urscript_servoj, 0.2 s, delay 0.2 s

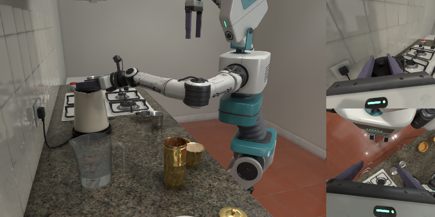R joints 160 -10 -112 47 -17 115 -120, 300 55 431, 0 0 -100, 0 100 0, 128. L joints 105 85 -102 102 -146 25 59, 640 505 235, 98 9 -19, 9 -100 0, 48. Torso joints 349. Camera -182 1325 492, 43 -84 -32, -89 -46 0
servoj([2.7865, -0.1722, -1.9627, 0.8193, -0.2920, 2.0094, -2.0981]) # right
rq_move(0) # right
servoj([1.8328, 1.4907, -1.7836, 1.7794, -2.5486, 0.4391, 1.0376]) # left
rq_move(159) # left
set_torso([0.349])

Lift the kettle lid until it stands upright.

servoj([2.7858, -0.1729, -1.9627, 0.8178, -0.2919, 2.0101, -2.0982]) # right
servoj([1.8288, 1.4862, -1.7835, 1.7724, -2.5540, 0.4357, 1.0444]) # left
rq_move(247) # left
